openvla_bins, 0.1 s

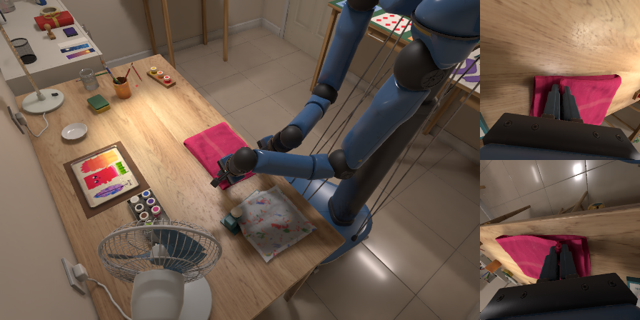R 64 -8 1145, -48 31 82, 41 91 -10, 9. L -67 57 1080, -37 26 89, -48 -87 6, 9. Base. Camera 1656, 5 -64 -76

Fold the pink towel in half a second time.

129 129 127 124 129 127 19 128 128 128 128 128 128 19 128 128 128
